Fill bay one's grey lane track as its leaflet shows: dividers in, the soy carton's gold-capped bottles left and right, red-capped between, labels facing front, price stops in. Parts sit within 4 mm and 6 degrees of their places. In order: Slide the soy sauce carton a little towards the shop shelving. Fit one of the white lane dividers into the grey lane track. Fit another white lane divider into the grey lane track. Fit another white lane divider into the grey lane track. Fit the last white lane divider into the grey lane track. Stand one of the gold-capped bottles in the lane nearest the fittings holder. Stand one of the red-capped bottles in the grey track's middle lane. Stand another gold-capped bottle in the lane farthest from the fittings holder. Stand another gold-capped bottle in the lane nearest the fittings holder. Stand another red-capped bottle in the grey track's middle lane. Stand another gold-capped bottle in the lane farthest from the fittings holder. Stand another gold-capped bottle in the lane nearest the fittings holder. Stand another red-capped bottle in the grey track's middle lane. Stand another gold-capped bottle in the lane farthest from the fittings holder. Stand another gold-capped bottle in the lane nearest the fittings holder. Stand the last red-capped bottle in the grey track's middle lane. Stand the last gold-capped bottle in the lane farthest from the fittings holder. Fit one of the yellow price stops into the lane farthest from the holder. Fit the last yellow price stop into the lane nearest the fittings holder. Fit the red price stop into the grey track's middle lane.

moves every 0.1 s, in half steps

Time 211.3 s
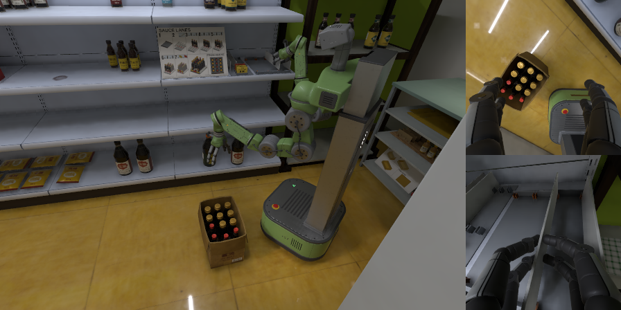C536 R575625704457563565588513545000t517492645i518507641m482505643r482490647e617653630 L485719546500600500561500579126t519574647i518426647m482426647r482574647e552677515

hold
hold
R500500500500502500500t502498501i500493499m500494498r500500499
R498502501501504502500t503498502i500489498m500491497r500499499
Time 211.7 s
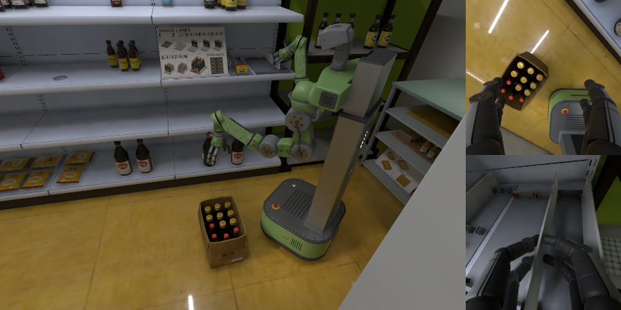C536 R575625704458563565588513545000t518490646i518505642m482505643r482490647e617653630 L485719546500600500561500579126t519574647i518426647m482426647r482574647e552677515

R498510501504504503500t503498502i500490499m500488496
R499516498507502501500t502503501i500489498m500487496r500504498
R501516497507500501500t501508498i500490497m500488495r500509497
R500514496505500502500t499514494i500492495r500514495
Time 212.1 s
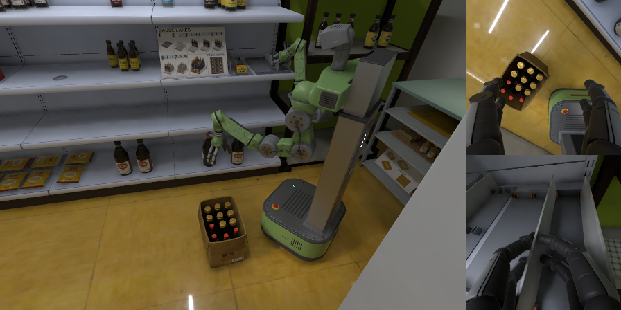C536 R575627704458560568589512544000t520485650i518499643m482500643r482485648e617657628 L485719546500600500561500579126t519574647i518426647m482426647r482574647e552677515

R499510498
hold
Rt498507495i500501497m500501498r500508498
Rt497510494i500503498m500502498r500511498
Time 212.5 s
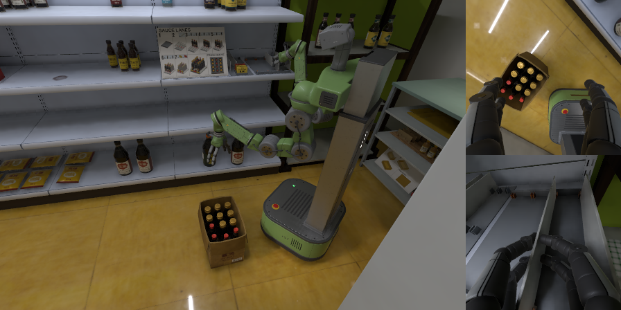C536 R575628704458560568589512544000t519487648i518502643m482501642r482486647e617659628 L485719546500600500561500579126t519574647i518426647m482426647r482574647e552677515

Rt497512492i500502497m500503497r500514496
Rt498512493i500497496m500499497r500515496
Rt499502495i500505499m500508501r500506497
Rt500495498i500509501m500514504r500500499
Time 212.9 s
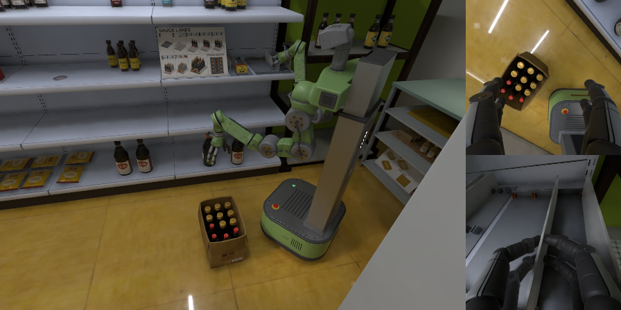C536 R575629703458560568589513544000t516493644i518508642m482506641r482491647e617659628 L485719546500600500561500579126t519574647i518426647m482426647r482574647e552677515

Rt501488500i500511503m500519506r500495499
Rt502486504i500510504m500508504r500491500
Rt501495504i500501502m500497501r500489500
Rt501502502i500495500m500492498r500493500
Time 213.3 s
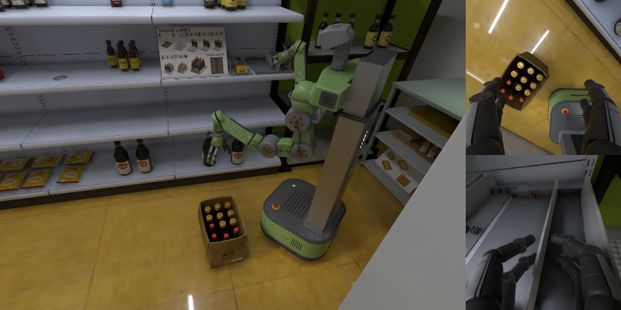C536 R575629704458559568589512544024t518480645i518520645m482520646r482483647e617659628 L485719546500600500561500579126t519574647i518426647m482426647r482574647e552677515

Rt500504501i500494500m500493499r500499500
Ri500496501m500496500r500503500
Rm500498501
Ri500499501m500499501
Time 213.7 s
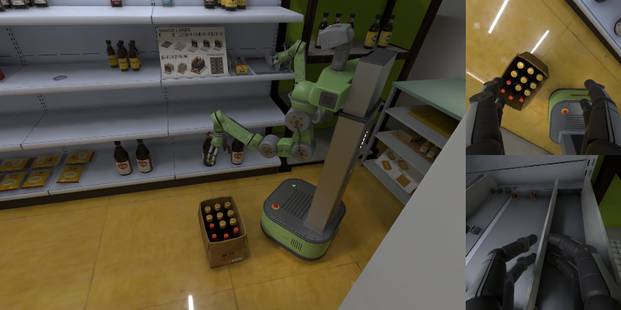C536 R575629704458559568589512544014t518484646i518514646m482513646r482483647e617659628 L485719546500600500561500579126t519574647i518426647m482426647r482574647e552677515

Rt501500500i500499501
hold
hold
R501488497
R501476497
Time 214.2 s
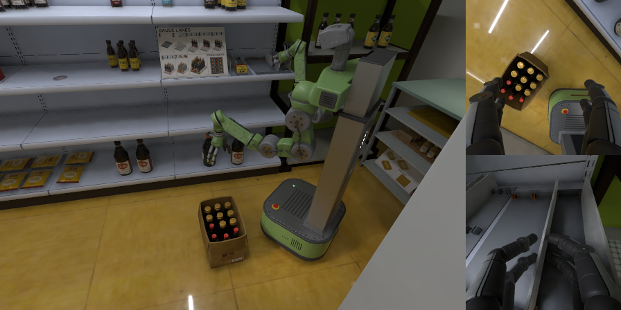C536 R575627703458559568589512544014t519484646i518513647m482513646r482484647e617658628 L485719546500600500561500579126t519574647i518426647m482426647r482574647e552677515

R501454497
R499440498
R487436497503500501500
R470444495
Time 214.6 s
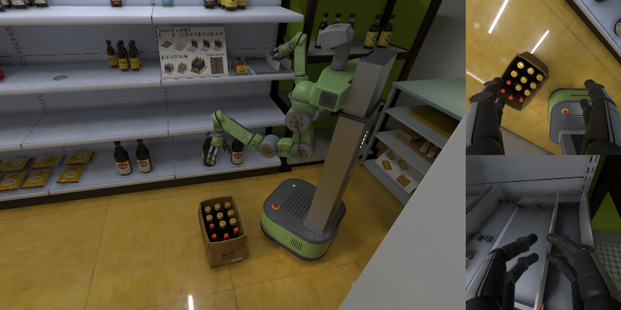C536 R574617703458559569589512544014t519484646i518513647m482513646r482484647e615649630 L485719546500600500561500579126t519574647i518426647m482426647r482574647e552677515

R438466493
R411486491501500502500
R395498492502500504500
R394500490
